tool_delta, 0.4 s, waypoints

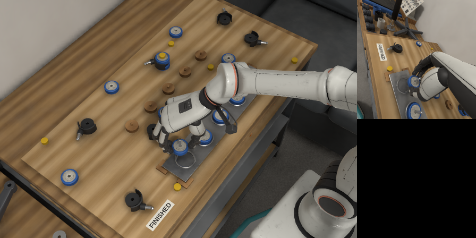R 0 1111 695, 0 100 0, -100 0 -7, 42, tips 21 35 176, 34 98 178, 9 99 178, -14 60 80, -31 60 73. Base. Camera 1190, 0 82 58, 100 1 0

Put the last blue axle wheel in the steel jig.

R510494505500500500486t501514497i499492498m500493498r500500500l501500500
